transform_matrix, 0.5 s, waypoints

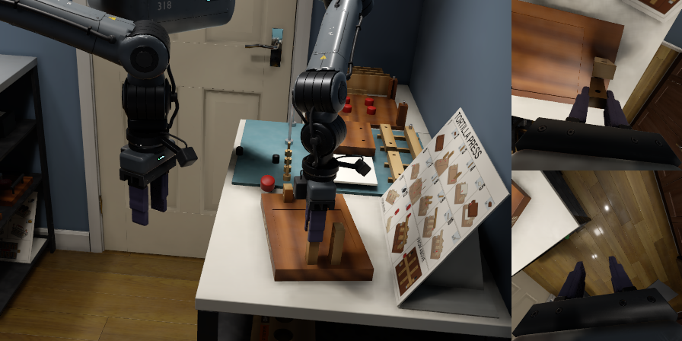R 402 -330 198, 0 0 -100, 34 -94 0, 44. L 524 -28 101, 1 0 -100, 79 -61 0, 29. Base. Camera 1200 -865 759, -64 63 -45, 68 73 5
right matrix: 0.940 0.342 0.000 0.402 0.342 -0.940 0.000 -0.330 0.000 0.000 -1.000 0.198; gripper: 0.044
left matrix: 0.614 0.789 0.007 0.524 0.789 -0.614 0.004 -0.028 0.008 0.003 -1.000 0.101; gripper: 0.029
base: 0.000 0.000 0.000

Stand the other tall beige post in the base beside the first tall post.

right matrix: 0.940 0.342 0.000 0.401 0.342 -0.940 0.000 -0.330 -0.001 0.000 -1.000 0.199
left matrix: 0.615 0.789 0.005 0.518 0.788 -0.615 0.006 -0.026 0.008 0.000 -1.000 0.081; gripper: 0.000
